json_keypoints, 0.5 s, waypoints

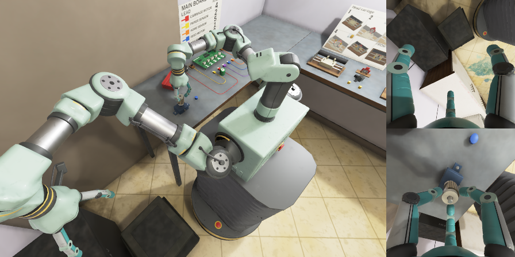R 470 5 110, -1 0 -100, -100 0 1, 39, tips 0 -28 147, 24 14 147, -24 14 147. L 164 589 278, 0 0 -100, 0 -100 0, 142, tips 0 82 147, 71 -41 147, -71 -41 147. Base. Camera -96 426 787, 43 -39 -81, -68 -74 -1
{"right": {"points": [471.2, 5.2, 230.5, 500.1, 5.3, 110.3, 440.9, 5.4, 110.6], "thumb": [0.0, -27.5, 146.8], "index": [23.8, 14.0, 146.8], "middle": [-24.0, 13.7, 147.1]}, "left": {"points": [164.8, 588.8, 397.9, 164.5, 507.6, 278.0, 164.4, 669.7, 277.8], "thumb": [0.0, 82.0, 146.6], "index": [71.1, -41.0, 146.5], "middle": [-71.1, -41.1, 146.5]}, "base": [0.0, 0.0, 0.000]}

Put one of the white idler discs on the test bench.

{"right": {"points": [471.0, 5.1, 235.9, 488.1, 5.2, 115.8, 452.6, 5.3, 116.0], "thumb": [0.0, -18.9, 143.8], "index": [12.7, 7.2, 142.8], "middle": [-12.2, 7.2, 142.3]}, "left": {"points": [164.8, 588.4, 398.0, 164.6, 507.3, 278.0, 164.5, 669.4, 278.0]}, "base": [0.2, 0.1, 0.000]}
